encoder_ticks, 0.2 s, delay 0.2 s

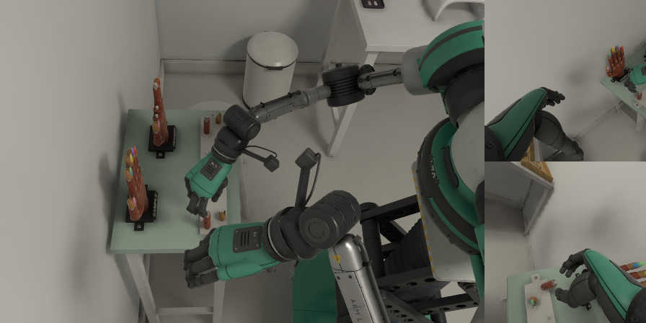R joints 46 25 -46 93 50 -68 -10, 536 -27 118, 4 -2 -100, 61 80 1, 29, tips 15 24 125, 24 68 125, 6 68 125, -10 40 66, -21 39 60. L joints 72 55 -39 119 62 -101 47, 477 218 375, 0 0 -100, -100 0 0, 96, tips 15 12 123, 21 -106 124, 4 -106 125, -13 -107 122, -28 -104 102. Torso joints 293. Base. Camera 494 484 1023, -3 -58 -82, -100 -5 7
2572,2328,1530,3102,2614,1272,1937,29,15,24,125,24,68,125,6,68,125,-10,40,66,-21,39,60,2864,2678,1604,3402,2758,901,2578,96,15,12,123,21,-106,124,4,-106,125,-13,-107,122,-28,-104,102,293,0,0,2048

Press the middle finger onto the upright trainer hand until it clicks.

2564,2326,1524,3096,2610,1285,1929,29,15,24,125,24,68,125,6,68,125,-10,40,66,-21,39,60,2863,2678,1604,3402,2758,901,2577,96,15,12,123,21,-106,124,4,-106,125,-13,-107,122,-28,-104,102,293,0,0,2048
